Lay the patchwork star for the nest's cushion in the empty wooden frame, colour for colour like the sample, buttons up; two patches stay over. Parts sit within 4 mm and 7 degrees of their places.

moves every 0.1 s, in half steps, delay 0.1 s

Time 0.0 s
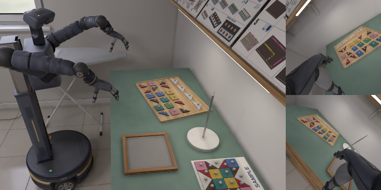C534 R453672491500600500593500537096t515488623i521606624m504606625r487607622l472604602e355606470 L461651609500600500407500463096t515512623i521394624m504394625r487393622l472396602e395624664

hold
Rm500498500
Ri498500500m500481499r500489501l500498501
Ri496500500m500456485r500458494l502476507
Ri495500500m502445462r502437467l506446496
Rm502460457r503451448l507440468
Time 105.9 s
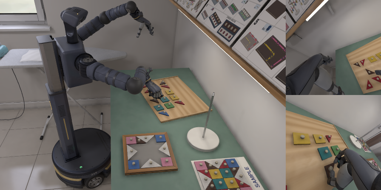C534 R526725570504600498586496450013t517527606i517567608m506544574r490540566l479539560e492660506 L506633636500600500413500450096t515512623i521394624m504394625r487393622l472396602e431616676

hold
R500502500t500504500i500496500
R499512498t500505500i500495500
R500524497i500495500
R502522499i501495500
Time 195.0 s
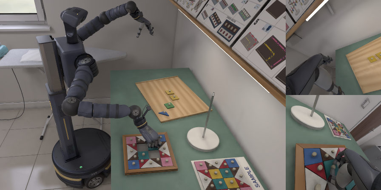C534 R518727460504600498580496441007t518531607i518560608m506545563r490542556l478541551e416668467 L506633636500600500413500450096t515512623i521394624m504394625r487393622l472396602e431616676

R505474514m500499506r500499504l500499503
R513480536500498500500i500503500m500500506r500499507l501498506
R523490560500496500500m500500506l500499503
R530496580500494500500m500500505r500499504l500500503e543502500
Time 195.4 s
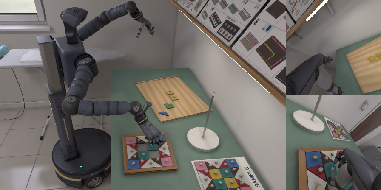C534 R519722464504600498581495441013t518527607i517566607m506544568r490541561l478540555e417666467 L506633636500600500413500450096t515512623i521394624m504394625r487393622l472396602e431616676

R533498590500494500500m500499504r500500502l500500502e551500501
R535498595500492500500r500500502e561496503
R535500595498492501500m500500501e569496506
R536498596500492500500r500500501l501500501
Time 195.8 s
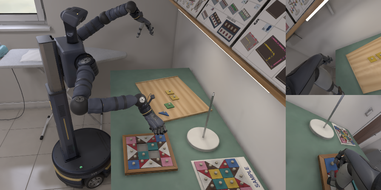C534 R526722482504600497583495445013t518527607i518566607m506543574r490540565l478540558e428666467 L506633636500600500413500450096t515512623i521394624m504394625r487393622l472396602e431616676

R536500596500492500500
R535500595500494500500
R535500595500494500500l500499501
R535500595500492500500
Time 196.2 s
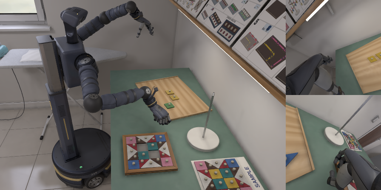C534 R533722503504600497586495449013t518527607i518567607m506544574r490540566l479540559e444663470 L506633636500600500413500450096t515512623i521394624m504394625r487393622l472396602e431616676

R535500595501492502500
R535498595501492502500
R535498595500492500500
R535498595502492499500
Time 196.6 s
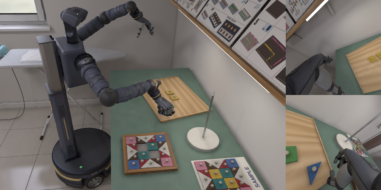C534 R541722523503600498589496454013t518527607i518567607m506544574r490540566l478539560e462659477 L506633636500600500413500450096t515512623i521394624m504394625r487393622l472396602e431616676

R535500595502494499500
R535500595500494500500e572478564
R535498595500492500500e570476571
R535496595500492500500
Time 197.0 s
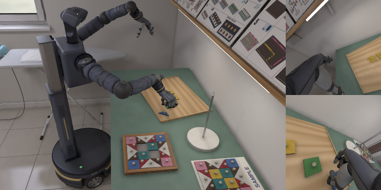C534 R548722544504600498591496459013t518527607i518567607m506544574r490540566l478539560e479655490 L506633636500600500413500450096t515512623i521394624m504394625r487393622l472396602e431616676

R535500595500492500500
R535500595502492499500
R535502592502492499500
R530508583500494500500
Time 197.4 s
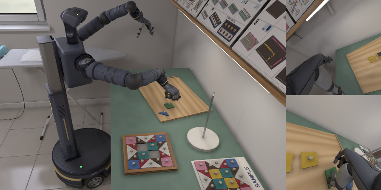C534 R555722564504600498593496464013t518527607i518567607m506544574r490540566l478539560e491651506 L506633636500600500413500450096t515512623i521394624m504394625r487393622l472396602e431617676

R525516571499496498500
R518514548499496498500
R510508526502496499500
R504504510
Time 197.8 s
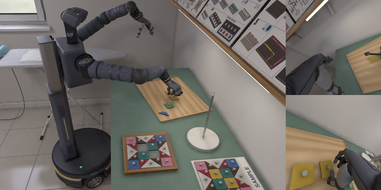C534 R561724579504600498595496468013t518527607i518567607m506544574r490540566l478539560e498652520 L506633636500600500413500450096t515512623i521394624m504394625r487393622l472396602e431617676

hold
R500498500
hold
hold
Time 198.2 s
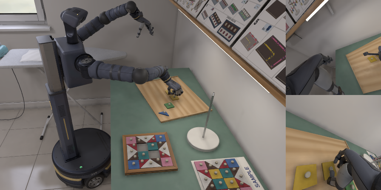C534 R561725581504600499595496469013t518527607i518567607m506544574r490540566l478539560e499653521 L506633636500600500413500450096t515512623i521394624m504394625r487393622l472396602e431617676

hold
R499514498t500505500i500496501
R499526498
R499524498i500495500e502502506
R500512500t500502500i501494500
